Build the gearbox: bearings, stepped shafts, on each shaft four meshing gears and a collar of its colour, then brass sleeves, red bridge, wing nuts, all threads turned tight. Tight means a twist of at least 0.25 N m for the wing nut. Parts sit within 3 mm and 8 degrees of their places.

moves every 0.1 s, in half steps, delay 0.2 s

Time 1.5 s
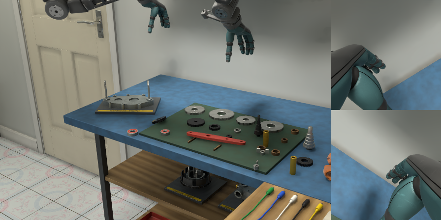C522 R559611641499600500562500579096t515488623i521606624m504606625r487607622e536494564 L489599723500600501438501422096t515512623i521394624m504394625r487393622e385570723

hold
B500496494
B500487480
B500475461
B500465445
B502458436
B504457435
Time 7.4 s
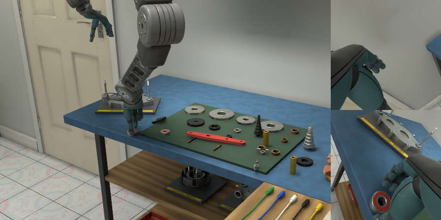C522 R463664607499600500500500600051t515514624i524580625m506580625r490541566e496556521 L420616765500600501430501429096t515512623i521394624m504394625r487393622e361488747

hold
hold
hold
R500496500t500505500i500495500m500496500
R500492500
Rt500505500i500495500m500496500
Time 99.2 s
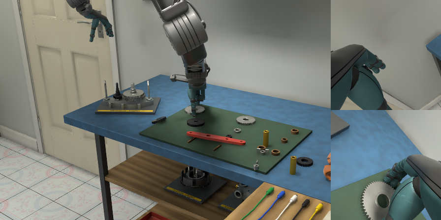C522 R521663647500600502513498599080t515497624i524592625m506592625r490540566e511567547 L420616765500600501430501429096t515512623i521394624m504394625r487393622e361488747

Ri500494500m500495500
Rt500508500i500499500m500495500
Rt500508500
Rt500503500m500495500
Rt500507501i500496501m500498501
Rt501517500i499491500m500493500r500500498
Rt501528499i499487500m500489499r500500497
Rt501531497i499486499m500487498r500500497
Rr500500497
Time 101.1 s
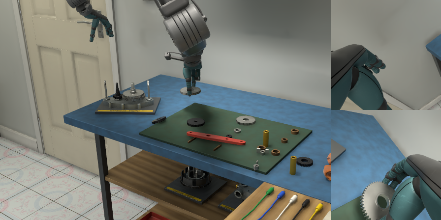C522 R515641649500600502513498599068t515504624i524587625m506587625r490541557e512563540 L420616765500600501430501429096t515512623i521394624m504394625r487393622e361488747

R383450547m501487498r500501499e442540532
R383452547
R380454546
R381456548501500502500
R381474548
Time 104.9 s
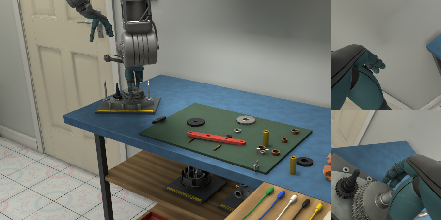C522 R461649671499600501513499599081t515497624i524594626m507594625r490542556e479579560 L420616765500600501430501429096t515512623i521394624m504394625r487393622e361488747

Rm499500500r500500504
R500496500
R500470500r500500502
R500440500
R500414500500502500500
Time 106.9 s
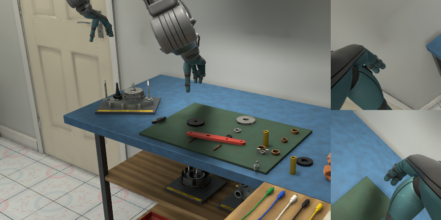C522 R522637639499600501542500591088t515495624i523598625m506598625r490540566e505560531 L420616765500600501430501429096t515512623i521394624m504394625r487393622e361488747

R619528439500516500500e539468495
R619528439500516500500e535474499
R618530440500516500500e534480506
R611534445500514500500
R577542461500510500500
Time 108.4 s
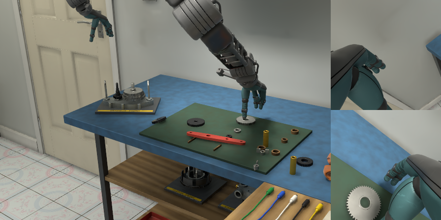C522 R569654615500600500561500579088t515495624i523598625m506598625r490540566e519553532 L420616765500600501430501429096t515512623i521394624m504394625r487393622e361488747

R484530508t500509501i500497500m500495500r500500499
R495526504t500499500i500501500m500499500r500500501
R498526501i501500500
R499518503i500501500
hold
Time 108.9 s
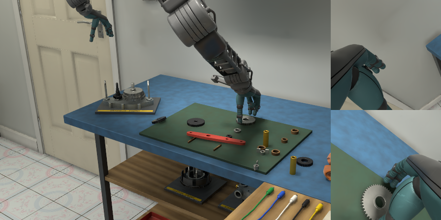C522 R565661617500600500561500579074t516504625i523593626m506592625r490540566e515558536 L420616765500600501430501429096t515512623i521394624m504394625r487393622e361488747

R499504498501500502500
Rm500503501
Rm501503501
Rt499500499
R497504499t499503500i500496500m500495501
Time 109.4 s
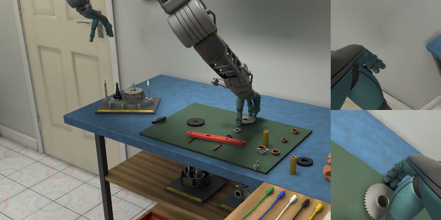C522 R565663618500600501561499579078t516500625i523594626m506592625r490540567e515559537 L420616765500600501430501429096t515512623i521394624m504394625r487393622e361488747

Rt499504500
Rt500505500i500496500m500495500
Ri500496500m500495500
Rt500504500i500496500m500495500
Rt500499500i500496500
Ri500496500
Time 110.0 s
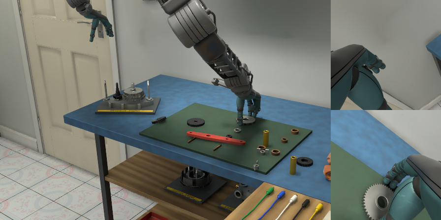C522 R566663618500600501561499579071t515504624i523589626m506590625r490540567e515559537 L420616765500600501430501429096t515512623i521394624m504394625r487393622e361488747

Ri500496500
Ri500496500m500495500
Ri500496500m500499500
Ri500495500
Rt500506500i500498500m500497500r500500499
Rt501516500i500493499m500492499r500500497
Rt501526498i499489498m500487498
Rt502527498i499487499r500500497
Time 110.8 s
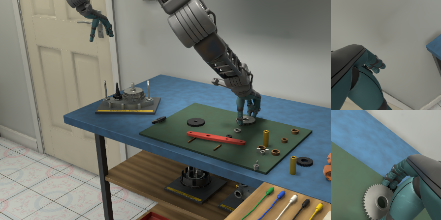C522 R566663618500600501561499579066t515504624i523582626m506589625r490540566e515559537 L420616765500600501430501429096t515512623i521394624m504394625r487393622e361488747

Rt502528497i499483498m500489499r500500497
Ri499482498r500500497
Rr500500497
Rr500500497
R496498500
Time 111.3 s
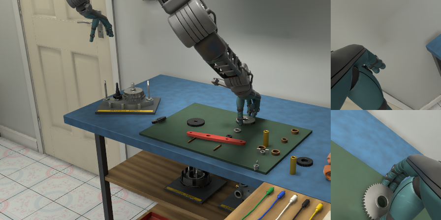C522 R565663618500600501561499579060t515507625i524582625m507582625r490540561e515559537 L420616765500600501430501429096t515512623i521394624m504394625r487393622e361488747

R494472501498498501500r500501497
R486440504500496500500
R461420521500490500500
R423422539500486500500r500501499
R392438558500484500500
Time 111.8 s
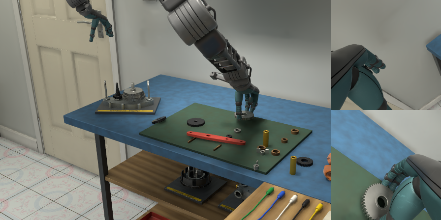C522 R564656618500600501559500580060t514507625i524582625m507582625r490541557e516556534 L420616765500600501430501429096t515512623i521394624m504394625r487393622e361488747

R381454561500484500500
R380464564500484500500
R379466562501484502500
R379466562501484502500
R379466562500482500500
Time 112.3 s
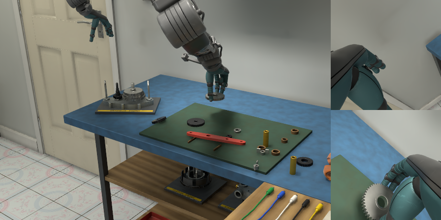C522 R536643632500600500548500588060t514507625i524582625m507582625r490542556e509557529 L420616765500600501430501429096t515512623i521394624m504394625r487393622e361488747

R379466562500482500500t504528497i498483498r500501499
R379466562501484502500
R379466562501484502500e461538539
R380466564501484502500e460538546
R380466564502482499500e455538550
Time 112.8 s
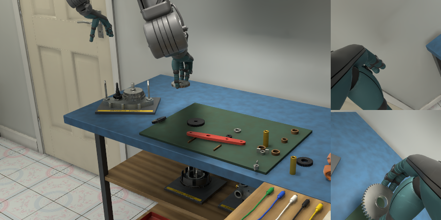C522 R509635646500600500536500593060t515507625i524582625m507582625r490543556e498566535 L420616765500600501430501429096t515512623i521394624m504394625r487393622e361488747

R379468562500482500500e451536554
R376470561501484502500e447534561
R382478560501484502500
R397510553501484502500t501528497
R420542540500486500500
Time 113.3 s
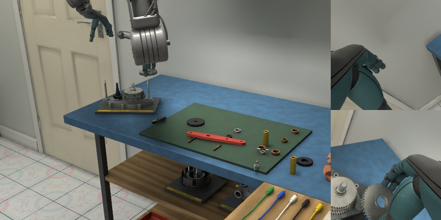C522 R475626664499600501521499598060t516507625i524582626m507581625r490543555e486575548 L420616765500600501430501429096t515512623i521394624m504394625r487393622e361488747

R456560523500492500500
R484556508
R502536499
hold
hold
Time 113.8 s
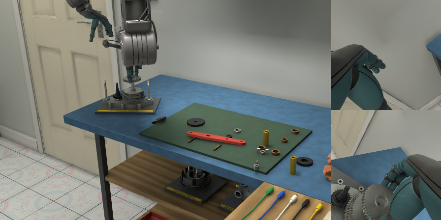C522 R461637671499600501513499599060t515507625i524582626m507581625r490543555e478579558 L420616765500600501430501429096t515512623i521394624m504394625r487393622e361488747

hold
R500500500501500497500
R499502503
R499502503501500497500
hold
R500506500
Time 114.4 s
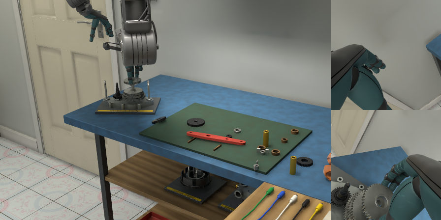C522 R461638671500600501513499599060t515507625i524582626m507581625r490543555e478579558 L420616765500600501430501429096t515512623i521394624m504394625r487393622e361488747

R498512501
R500516500
R500514500
R500516500
R500516500
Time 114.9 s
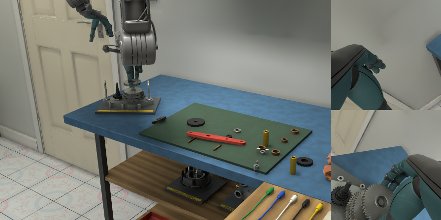C522 R461640671501600502513498599060t515507625i524582626m507581625r490543555e478579558 L420616765500600501430501429096t515512623i521394624m504394625r487393622e361488747

R500516500
R500516500
R501514502
R501514502
hold
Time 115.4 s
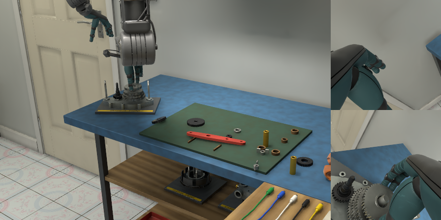C522 R461645671501600502513498599060t515507625i524582626m507581625r490543555e477579559 L420616765500600501430501429096t515512623i521394624m504394625r487393622e361488747

R500502500
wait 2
R500500500t500514499i499491499m500495499
Rt500499500i500499500m500499500
Rt500498500i500502500m500502500
Rt500496500i500504500m500504500
Rt500492500i500512500m500513500r500499503
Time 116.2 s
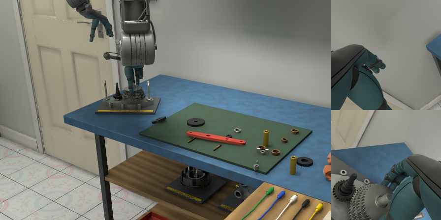C522 R461647671501600502513498599062t515505625i524582626m507582625r490543555e477579559 L420616765500600501430501429096t515512623i521394624m504394625r487393622e361488747

Rm500511500r500499505
Rt500498500r500499505
Rt500502500i500501500r500499505
Rr500499505
Rr500499505
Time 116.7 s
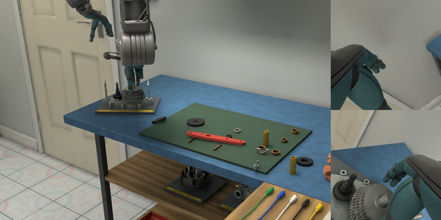C522 R461647671501600502513498599081t515498625i524594626m507594625r490542560e477579559 L420616765500600501430501429096t515512623i521394624m504394625r487393622e361488747

R500488500r500499503
R500468500
R500454500
R499452498
R499464498
